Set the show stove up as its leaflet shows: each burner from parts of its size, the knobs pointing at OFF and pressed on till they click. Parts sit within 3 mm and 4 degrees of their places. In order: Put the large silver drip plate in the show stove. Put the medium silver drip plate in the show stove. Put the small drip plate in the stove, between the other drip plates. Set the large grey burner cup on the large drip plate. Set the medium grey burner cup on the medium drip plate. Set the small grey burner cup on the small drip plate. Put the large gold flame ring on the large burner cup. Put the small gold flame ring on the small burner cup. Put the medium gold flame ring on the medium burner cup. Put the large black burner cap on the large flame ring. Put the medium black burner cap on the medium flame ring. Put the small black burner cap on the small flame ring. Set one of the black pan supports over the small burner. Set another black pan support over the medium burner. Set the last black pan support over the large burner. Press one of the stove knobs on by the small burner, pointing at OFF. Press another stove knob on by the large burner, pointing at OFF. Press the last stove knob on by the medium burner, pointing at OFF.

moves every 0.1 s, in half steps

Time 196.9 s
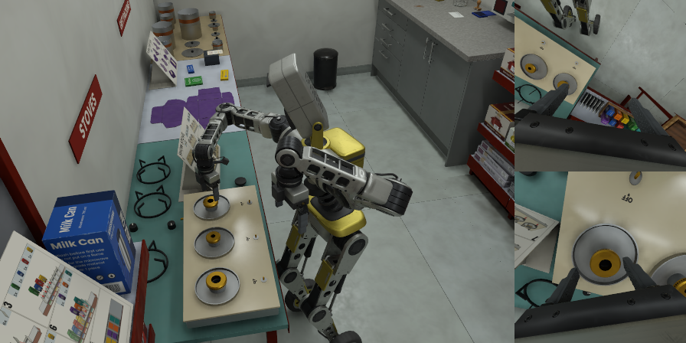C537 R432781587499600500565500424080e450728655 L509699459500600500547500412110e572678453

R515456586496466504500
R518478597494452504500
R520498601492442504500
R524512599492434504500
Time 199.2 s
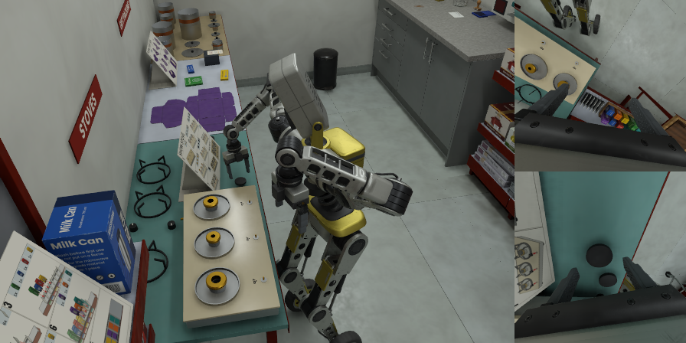C537 R458807647510597480588500547080e507714684 L509699459500600500547500412110e572678453

R498536502
R498542502
R498536502e482512501
R500520502
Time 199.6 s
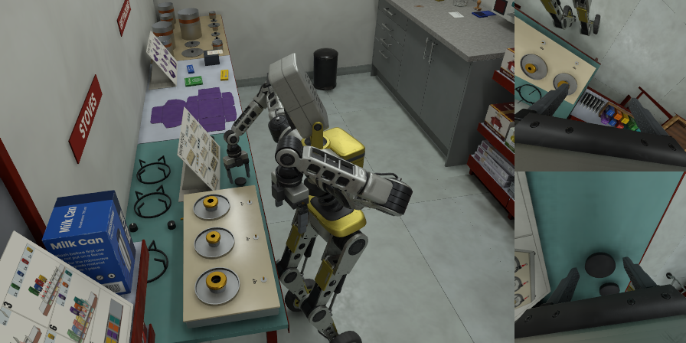C537 R458815647511597480588500547080e502716684 L509699459500600500547500412110e572678453

R500506500500500500500
hold
hold
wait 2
R500500500500500500460
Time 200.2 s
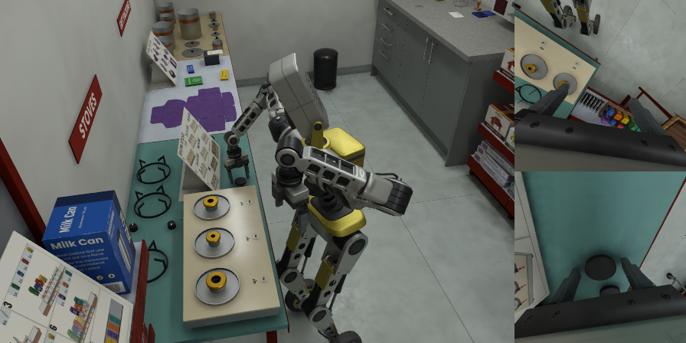C537 R458816647511597480588500547074e501717684 L509699459500600500547500412110e572678453

R500500500500500500460
R500500500500500500460
R500500500500500500490
R500500500500500500490
R500500500500500500490
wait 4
R500476498
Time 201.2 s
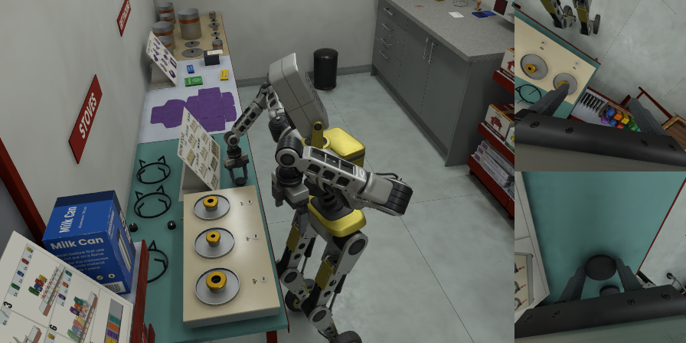C537 R458816647510597480588500547055e501717684 L509699459500600500547500412110e572678453

R498450492
R489432470
R480424445
R473428429e478508499
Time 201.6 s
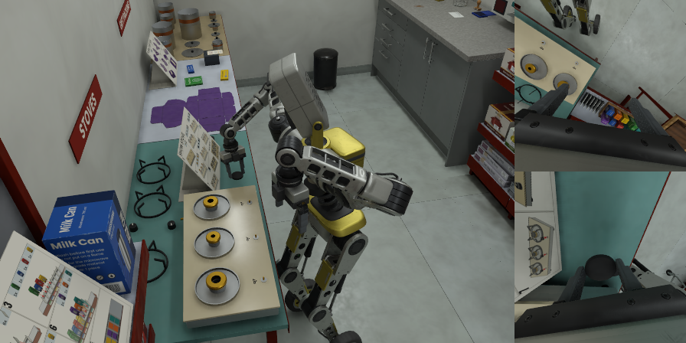C537 R454800639510598480588500547055e504714684 L509699459500600500547500412110e572678453

R473436419e462520497
R471444411
R471452405500502500500
R472460401
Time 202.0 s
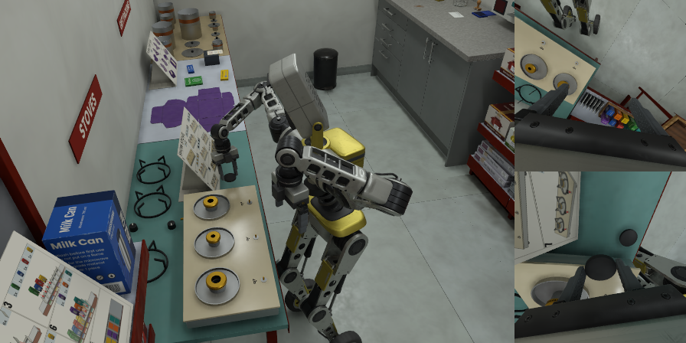C537 R448788619510598481589500546055e492718682 L509699459500600500547500412110e572678453

R476464401498502500500
R480466399
R484468396500502500500
R488470394
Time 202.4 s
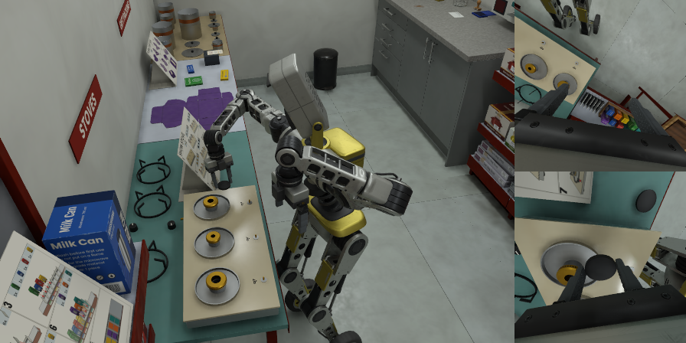C537 R444781597510598481589500545055e471723674 L509699459500600500547500412110e572678453

R492470396498502500500
R494472396498502500500e413504429
R498474394500502500500e415498415
R498476392500504500500
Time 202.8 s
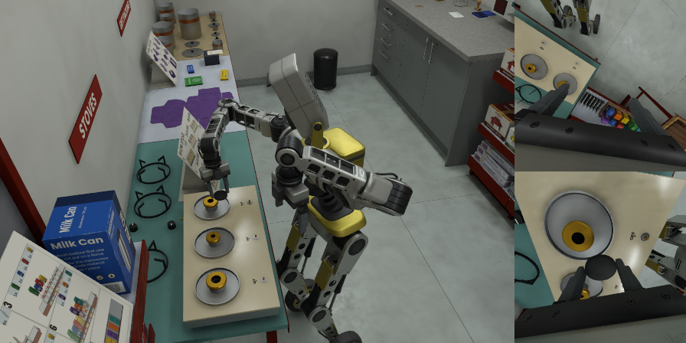C537 R443775574510598481590499544055e452724658 L509699459500600500547500412110e572678453

R500478394
R500480394498502500500
R500482392498502500500
R500484392
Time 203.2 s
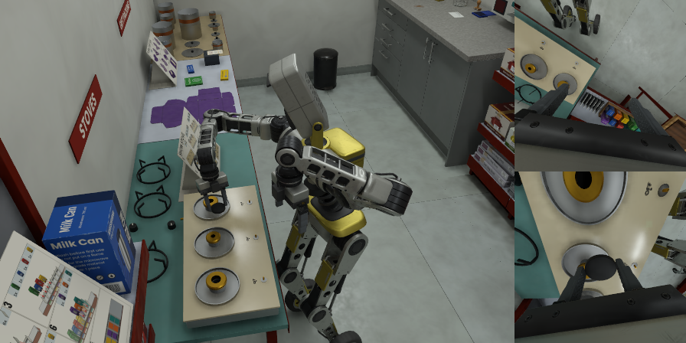C537 R443771550510597480591499542055e439724636 L509699459500600500547500412110e572678453

R500486392498502500500e470486393
R500486392
R502486392498502502500
R502488392500502502500
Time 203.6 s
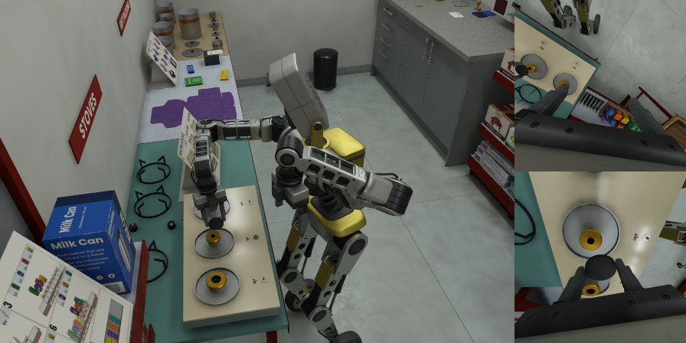C537 R443768526509598480591500541055e434722612 L509699459500600500547500412110e572678453

R502488392500502500500
R502490392498502500500
R502492392
R504502392498502500500e532496399
